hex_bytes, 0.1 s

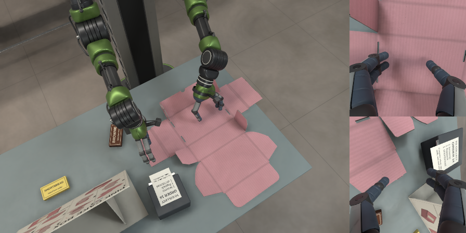R -135 915 366, 24 89 -40, 14 -44 -89, 80, tips 0 -49 145, 12 48 147, -12 47 147. L 99 962 549, 22 94 -26, -84 5 -54, 79, tips 0 49 145, 12 -48 146, -12 -48 146. Base. Camera 1004, -4 87 48, 100 4 0

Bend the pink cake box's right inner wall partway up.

7B18028487CA8097175DC8008008008008008008008008007E880B8368008008005EB800800800800800800800800800800800800
